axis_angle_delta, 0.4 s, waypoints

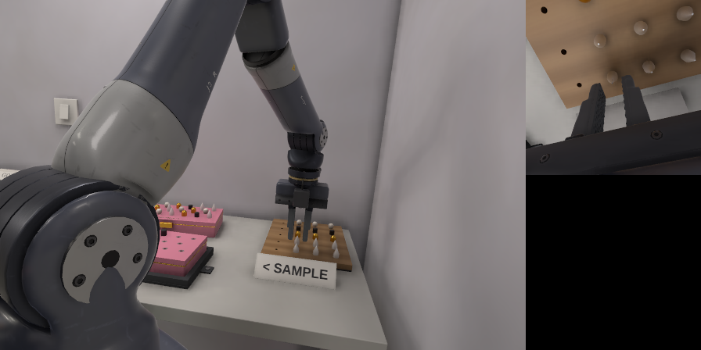R 526 1 919, 1 1 -100, 40 -92 0, 21. Base. Camera -51 -260 1174, 83 52 -19, 54 -84 6

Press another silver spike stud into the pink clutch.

position: 0.0 0.1 -0.4; rotation: -0.47 -0.88 0.11 0.1
base: 0.1 0.0 0.0
